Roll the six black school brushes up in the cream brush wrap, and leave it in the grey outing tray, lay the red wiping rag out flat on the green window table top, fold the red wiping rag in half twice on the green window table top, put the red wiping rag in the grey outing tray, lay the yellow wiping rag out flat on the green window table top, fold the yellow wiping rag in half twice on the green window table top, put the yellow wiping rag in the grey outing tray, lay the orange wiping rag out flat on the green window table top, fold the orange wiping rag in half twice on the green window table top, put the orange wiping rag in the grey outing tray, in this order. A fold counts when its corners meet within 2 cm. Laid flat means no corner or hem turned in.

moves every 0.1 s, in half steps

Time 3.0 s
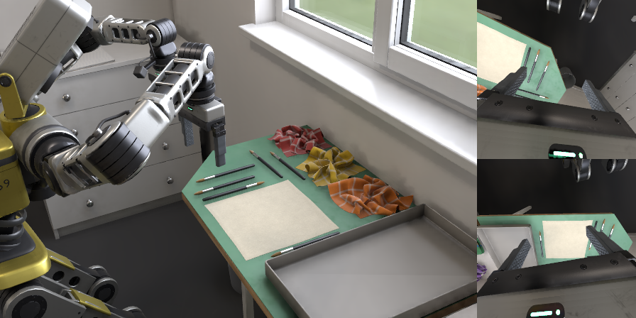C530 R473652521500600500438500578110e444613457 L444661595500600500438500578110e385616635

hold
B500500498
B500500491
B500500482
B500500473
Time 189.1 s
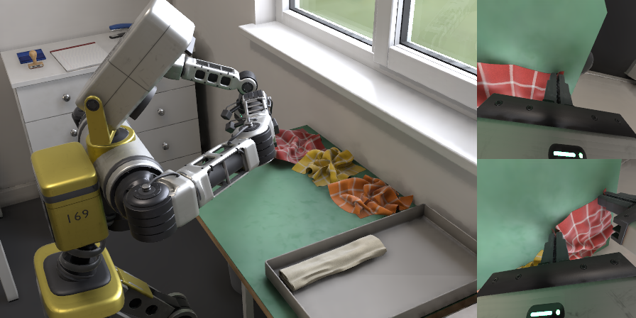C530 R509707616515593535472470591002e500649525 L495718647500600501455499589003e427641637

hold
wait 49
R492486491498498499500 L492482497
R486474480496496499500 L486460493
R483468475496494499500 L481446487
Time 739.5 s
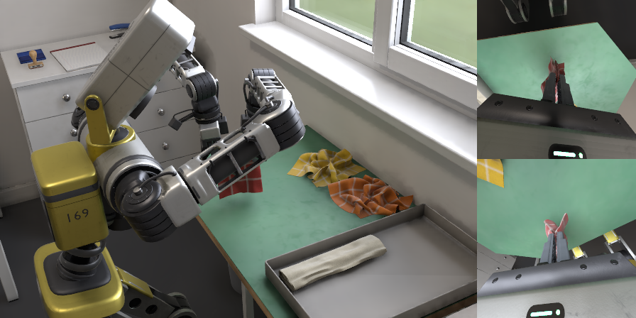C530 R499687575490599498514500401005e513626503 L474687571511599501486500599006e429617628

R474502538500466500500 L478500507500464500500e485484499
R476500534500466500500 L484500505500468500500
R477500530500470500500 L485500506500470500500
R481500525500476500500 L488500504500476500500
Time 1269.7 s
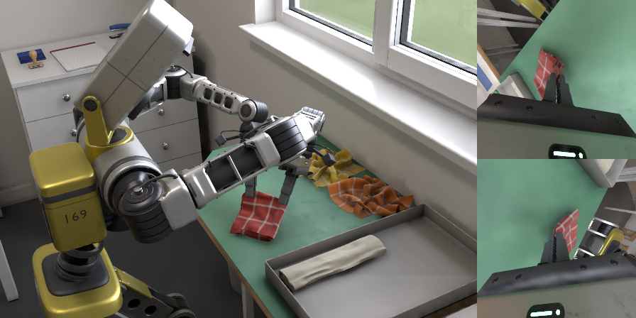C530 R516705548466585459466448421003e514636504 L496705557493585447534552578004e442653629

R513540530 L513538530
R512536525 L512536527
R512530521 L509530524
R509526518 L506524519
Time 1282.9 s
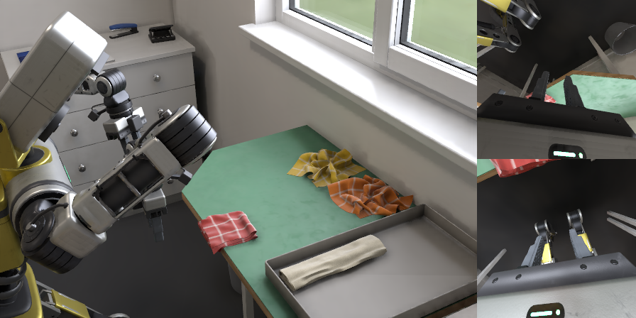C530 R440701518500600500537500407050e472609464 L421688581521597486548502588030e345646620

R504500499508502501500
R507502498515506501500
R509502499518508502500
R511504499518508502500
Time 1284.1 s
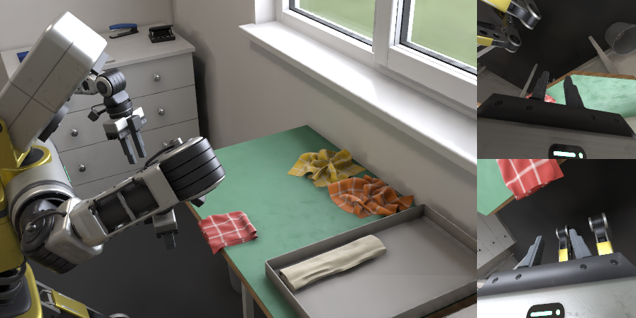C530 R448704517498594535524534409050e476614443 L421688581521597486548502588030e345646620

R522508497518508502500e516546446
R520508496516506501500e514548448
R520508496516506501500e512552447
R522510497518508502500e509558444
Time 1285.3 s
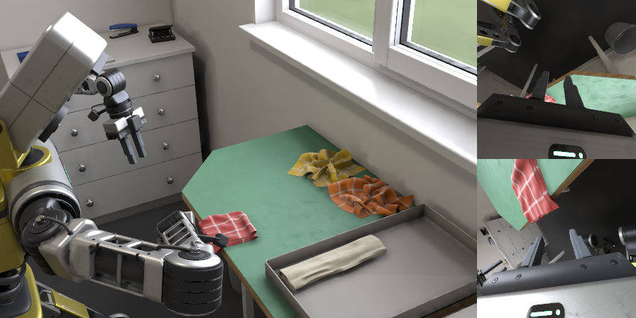C530 R462710514503573568508568427050e476645411 L421688581521597486548502588030e345646620

R516512495518506502500e479544463
R518512496518506502500
R516514495518508502500
R514512496518508502500
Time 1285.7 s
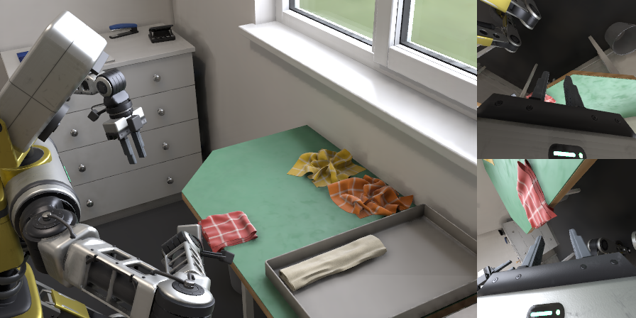C530 R465713513505563577504577436050e472653404 L421688581521597486548502588030e345646620

R512510496516508501500e476538473
R513512494516508501500e472540469
R513512494518506502500e470540475
R510510495518506502500e472536478
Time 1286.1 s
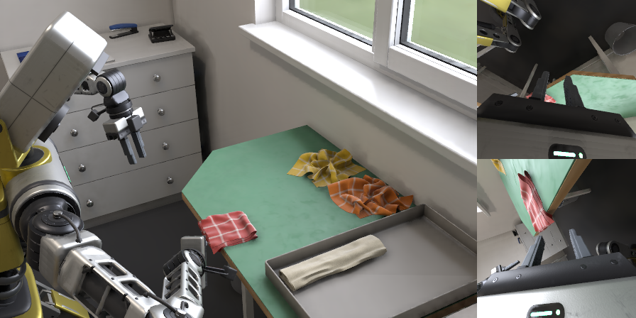C530 R468715512508553584499585447050e466661398 L421688581521597486548502588030e345646620

R510508497516506501500e471538480
R507508498515506501500e469544481
R505508498515506501500e466544482
R503506497514506503500e463544483
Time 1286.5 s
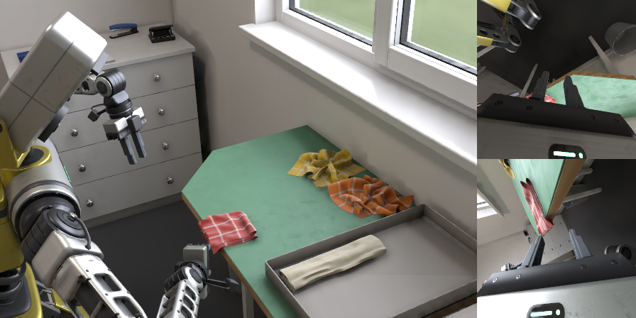C530 R469717512512543589497590457050e460670394 L421688581521597486548502588030e345646620

R505506498514506503500
R505504498
hold
hold
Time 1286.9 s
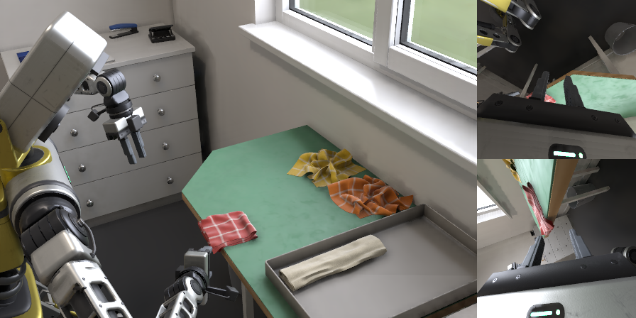C530 R470718511514538592494593462050e455675392 L421688581521597486548502588030e345646620

hold
hold
hold
R501502503
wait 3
R500500506
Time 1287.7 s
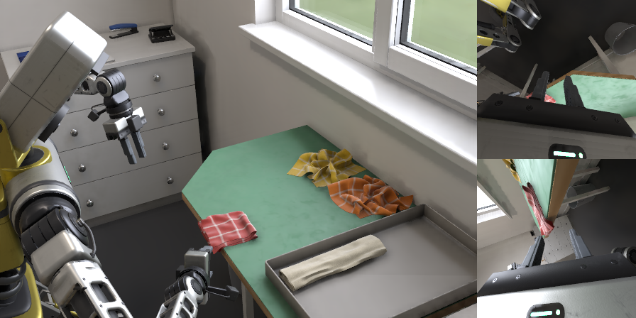C530 R470718511513538592494593462050e456675393 L421688581521597486548502588030e345646620

R501500515
R503500522e502526513
R504500525e502530518
R503502528e506530521
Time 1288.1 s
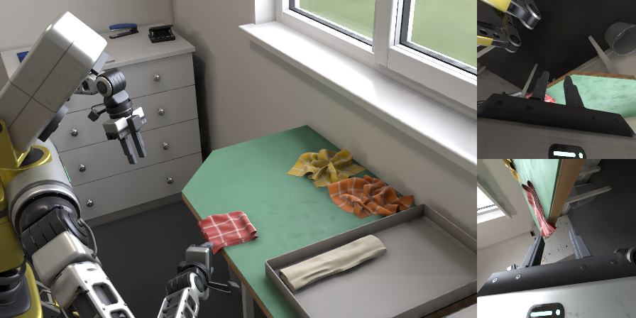C530 R471718516513538591494592462050e456680396 L421688581521597486548502588030e345646620

R504500533
R504500533
R505500534e504536527
R505500535
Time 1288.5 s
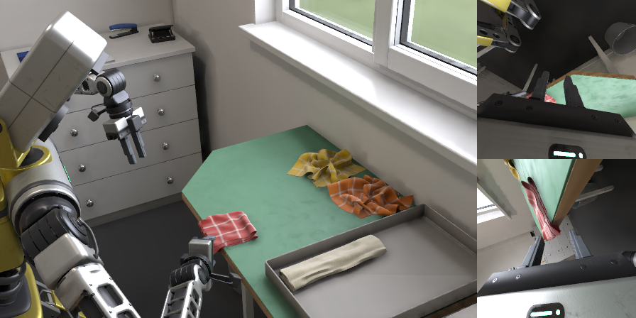C530 R472718523513538592494593462050e458686401 L421688581521597486548502588030e345646620

R504500533
R504500531e499532527
R504500527
R503500522
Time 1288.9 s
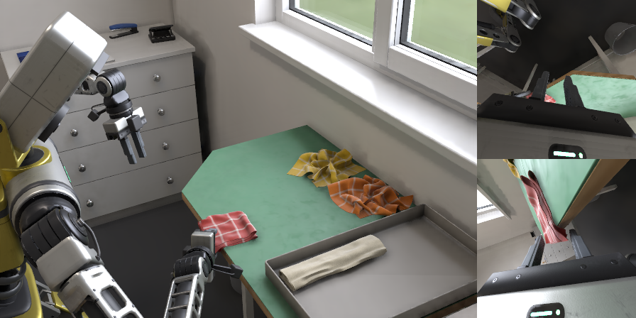C530 R472718529513538592494592462050e458693407 L421688581521597486548502588030e345646620

R502498518500502500488
Re493514508
R501500498500500500489
R500498494
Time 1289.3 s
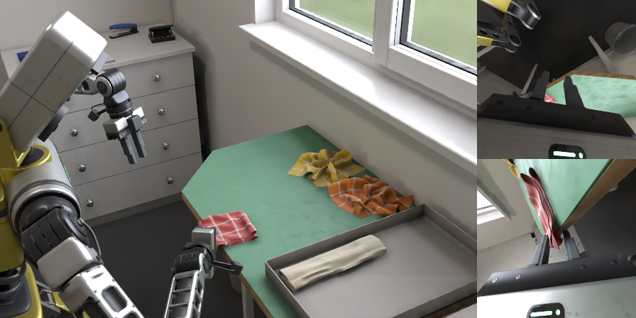C530 R472718531514538591494592462027e458695409 L421688581521597486548502588030e345646620

R500496494501500498490
R499496496
R499496496502500501492
hold
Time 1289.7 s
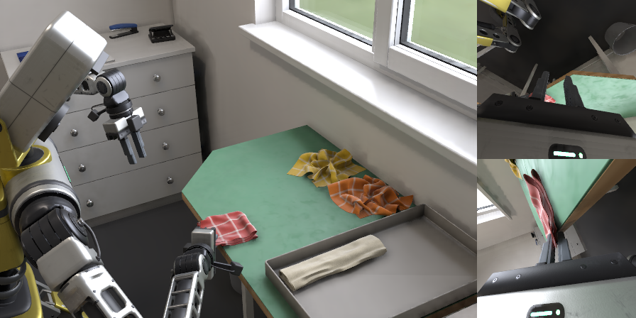C530 R473717530514537592495593463008e458694408 L421688581521597486548502588030e345646620

R499500497
R499500497
R501500498500500500495
R501500498
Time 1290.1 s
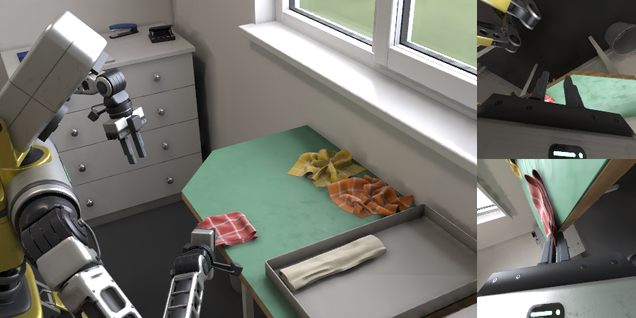C530 R472717530514537592494593463005e457694408 L421688581521597486548502588030e345646620

hold
hold
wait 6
R500496500497500501500
R500490500496500501500
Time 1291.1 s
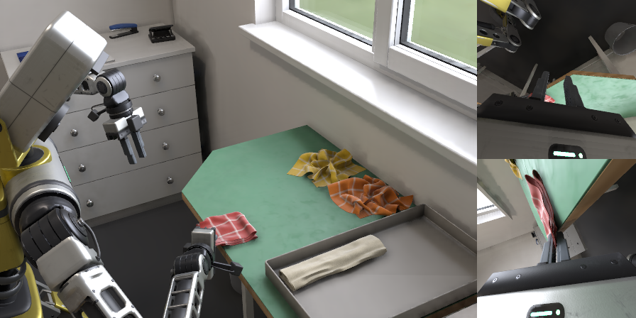C530 R472717530514538591494592462005e458693407 L421688581521597486548502588030e345646620

R501484503496500501500
R502478505495500502500
R501476504492500504500
R502472505488500504500
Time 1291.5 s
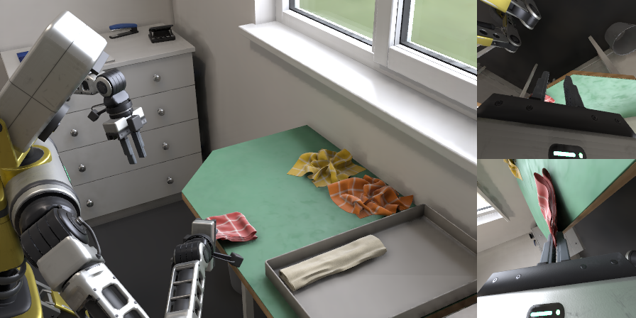C530 R473712530513543589492590458005e460692409 L421688581521597486548502588030e345646620

R504468508485500507500
R506464508482500509500
R506462508480500508500
R508460509480500508500
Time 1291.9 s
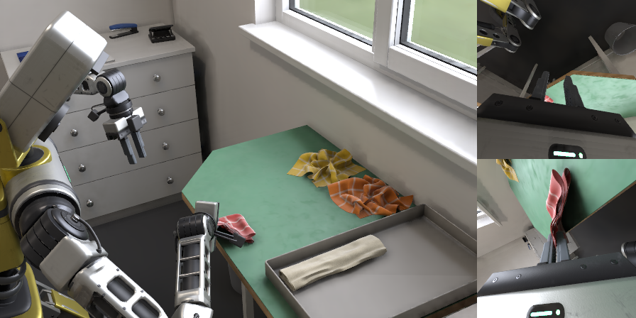C530 R474704532510555583487583446005e467688415 L421688581521597486548502588030e345646620

R508460509480500508500e541470539
R508460509480500510500
R509460510480500510500
R509458510480500510500
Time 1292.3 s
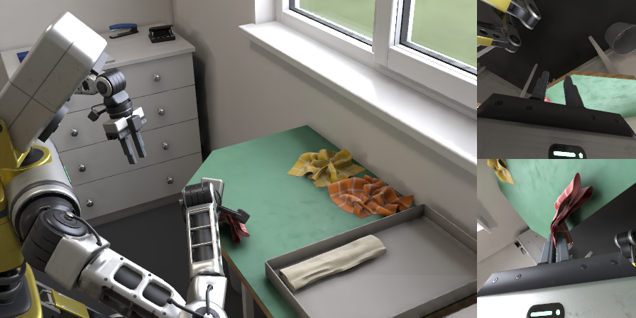C530 R476696534506567574481573435005e475682424 L421688581521597486548502588030e345646620

R509458510478498509500
R511458510478500509500
R511458510480500508500
R511460510480500508500
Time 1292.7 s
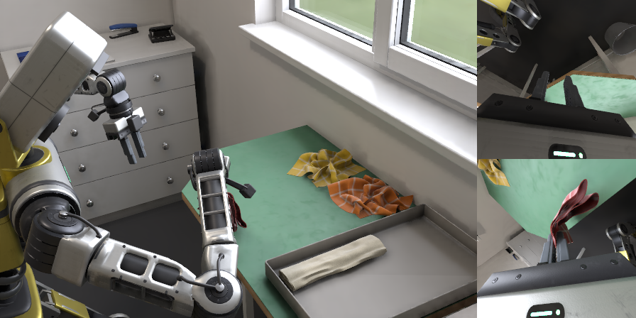C530 R478687536501578563478561424005e481675435 L421688581521597486548502588030e345646620

R511460510480500508500
R509460510480500508500
R509462510482500509500
R511462510482500509500
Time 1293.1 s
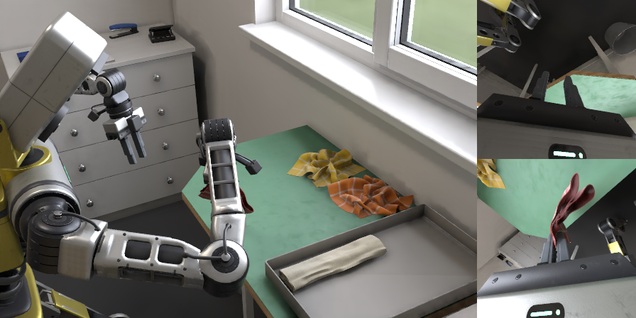C530 R480679538496586551474548416005e485667445 L421688581521597486548502588030e345646620

R511464510483500507500
R511464510483500507500
R510468508485500506500
R510472508488500504500
